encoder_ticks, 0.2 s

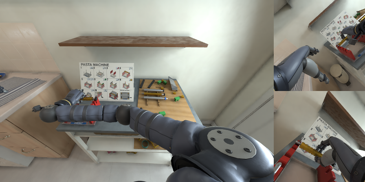R joints 66 -10 -70 60 -16 -102 86, 689 14 121, 46 -34 -82, 66 -48 57, 18, tips 15 30 124, 24 62 126, 6 63 124, -10 43 56, -22 42 51. L joints 75 43 -37 56 98 -76 -46, 694 321 254, 24 -29 -93, -59 72 -38, 96, tips 15 12 123, 21 -106 124, 4 -106 125, -13 -107 122, -28 -104 102. Torso joints 674. Base. Head -33 39. Camera 122 -47 537, 65 -43 -63, -55 -84 0
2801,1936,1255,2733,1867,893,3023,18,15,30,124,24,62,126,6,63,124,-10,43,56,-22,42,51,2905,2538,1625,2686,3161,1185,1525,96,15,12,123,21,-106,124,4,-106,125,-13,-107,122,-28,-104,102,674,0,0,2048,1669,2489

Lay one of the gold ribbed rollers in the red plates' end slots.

2815,1935,1214,2714,1908,887,3060,3,17,46,119,22,52,122,6,57,122,-10,43,56,-21,41,51,2904,2538,1625,2687,3161,1185,1525,96,15,12,123,21,-106,124,4,-106,125,-13,-107,122,-28,-104,102,674,0,0,2048,1670,2490
